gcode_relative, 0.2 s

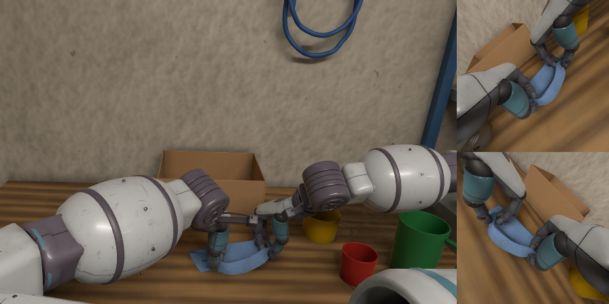R 645 213 902, 1 0 -100, 86 50 1, 8, tips 22 47 151, 30 73 153, 6 77 153. L 603 347 902, 0 -1 -100, -98 20 0, 7, tips 22 -47 151, 30 -72 153, 6 -76 153. Camera -117 417 1447, 93 -11 -35, -9 -99 7

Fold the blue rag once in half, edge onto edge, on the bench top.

T1 G91 G1 X0.4 Y-0.7 Z4.4 A0.0 B0.0 C0.0 S4.7
T1 M100 (thumb) -0.4 1.6 0.1
T2 G91 G1 X-0.8 Y0.4 Z4.7 A0.0 B0.0 C0.0 S5.2
